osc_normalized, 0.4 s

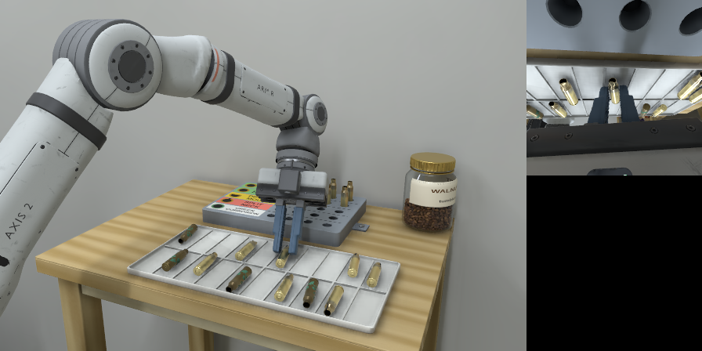R 558 118 23, -38 -43 -82, 75 -66 0, 14. Camera 208 -501 355, 43 86 -29, 89 -45 0

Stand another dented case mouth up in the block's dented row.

[0.001, 0.001, 0.042, 0.055, -0.032, 0.014, 0.83]
